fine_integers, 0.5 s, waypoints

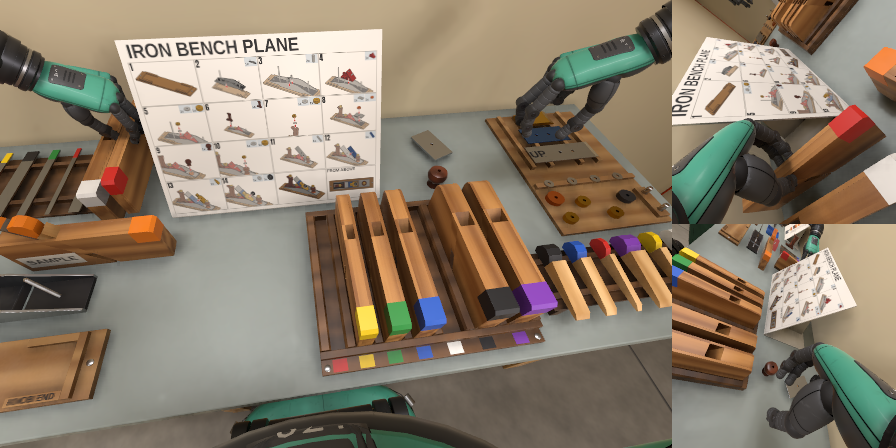R 474 -403 970, 0 0 -100, 34 94 0, 38, tips 15 20 125, 24 74 125, 6 73 125, -10 41 66, -21 39 59. L 628 309 900, 22 1 -98, -1 100 1, 14, tips 15 -32 124, 24 -62 125, 6 -62 126, -10 -41 57, -22 -41 52. Base. Camera 134 -11 1275, 55 -9 -83, -14 -99 2
47444,-40263,96981,5405,30919,-23,3806,1509,2019,12457,2422,7380,12540,597,7270,12474,-973,4054,6581,-2097,3941,5944,62785,30920,89972,-127,29245,95,1441,1494,-3249,12433,2431,-6170,12538,617,-6211,12554,-995,-4124,5685,-2159,-4097,5165,0,0,0

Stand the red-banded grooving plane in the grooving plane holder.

47383,-40299,96990,5404,30911,-15,3812,1519,2012,12458,2416,7399,12524,594,7276,12471,-974,4053,6580,-2159,3947,5884,56927,30951,98067,-133,29143,96,40,1692,-5396,11633,2226,-5017,12132,533,-5048,12042,-1040,-4269,5588,-2137,-4134,5123,-3,-1,0
